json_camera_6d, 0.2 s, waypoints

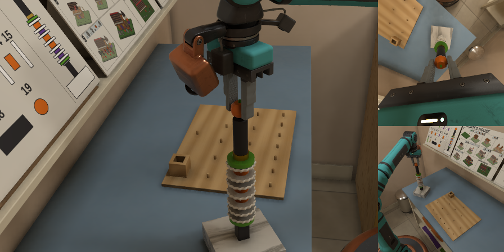R 86 -32 811, 7 85 52, 58 39 -72, 30. Camera 1564, -7 -85 -52
{"arm": {"position": [0.086, -0.032, 0.811], "rotation": [0.813, -0.351, 0.465, 0.578, 0.391, -0.716], "gripper": 0.030}}

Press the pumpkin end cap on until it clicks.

{"arm": {"position": [0.086, -0.027, 0.814], "rotation": [0.813, -0.349, 0.466, 0.578, 0.391, -0.716], "gripper": 0.020}}
